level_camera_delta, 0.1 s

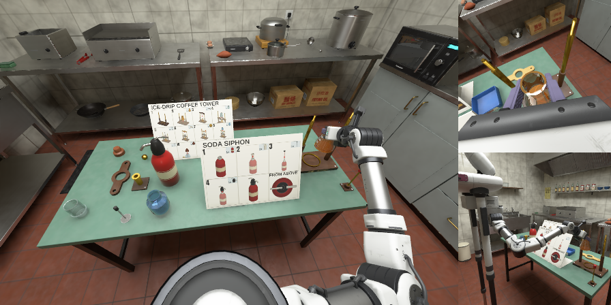R 420 453 561, 13 55 83, 99 0 -15, 42. Base. Head -7 46. Camera 1475, 0 72 70, 100 0 0

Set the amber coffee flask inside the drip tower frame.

R500555500500503500490 E499500
